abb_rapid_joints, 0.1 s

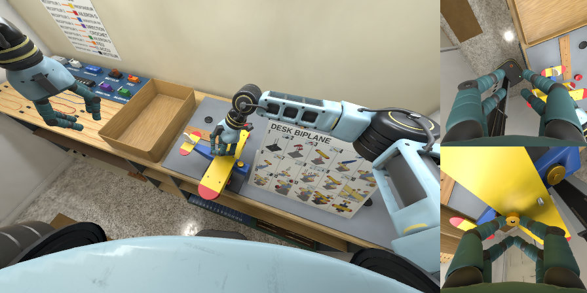R joints 79 23 -91 94 -83 70 39, 415 38 211, -19 34 -92, -88 -48 0, 16, tips 19 -17 131, 19 15 130, -19 5 127, -19 -5 127. L joints 113 85 -86 120 -74 112 1, 359 357 416, 0 0 -100, 80 -60 0, 26, tips 19 21 131, 19 -21 131, -19 -21 131, -19 21 131. Torso joints 856. Base. Head 5 57. Camera 125 8 692, 54 4 -84, 8 -100 0
T_ROB_R: MoveAbsJ [79.1,23.3,-90.9,94.1,-82.8,70.1,39.1], vmax, fine, tool0;
T_ROB_R: g_MoveTo 15.9;
T_ROB_R: Set_thumb [19.0,-16.9,130.5];
T_ROB_R: Set_index [18.6,15.2,130.3];
T_ROB_R: Set_middle [-18.6,5.0,126.9];
T_ROB_R: Set_ring [-18.6,-5.4,127.1];
T_ROB_L: MoveAbsJ [113.0,84.7,-86.0,119.7,-74.0,112.0,1.1], vmax, fine, tool0;
T_ROB_L: g_MoveTo 26.2;
T_ROB_L: Set_thumb [18.6,21.0,130.6];
T_ROB_L: Set_index [18.6,-21.5,131.0];
T_ROB_L: Set_middle [-18.6,-20.7,131.0];
T_ROB_L: Set_ring [-18.6,20.5,130.7];
Set_torso [855.8];
Set_base [0.0,0.0,0.0];
Set_head [4.6,57.2];

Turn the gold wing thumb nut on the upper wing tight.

T_ROB_R: MoveAbsJ [80.3,26.5,-92.8,100.4,-88.2,63.9,58.0], vmax, fine, tool0;
T_ROB_R: g_MoveTo 1.3;
T_ROB_R: Set_thumb [18.4,4.0,121.0];
T_ROB_R: Set_index [18.6,-12.8,115.3];
T_ROB_R: Set_middle [-18.6,-13.0,115.9];
T_ROB_R: Set_ring [-18.6,12.6,116.1];
T_ROB_L: MoveAbsJ [113.0,84.7,-86.0,119.9,-74.0,112.0,1.2], vmax, fine, tool0;
T_ROB_L: g_MoveTo 26.4;
T_ROB_L: Set_thumb [18.6,21.8,130.6];
T_ROB_L: Set_index [18.6,-21.2,130.9];
T_ROB_L: Set_middle [-18.6,-20.9,131.0];
T_ROB_L: Set_ring [-18.6,20.1,130.5];
Set_base [0.0,-0.1,0.0];
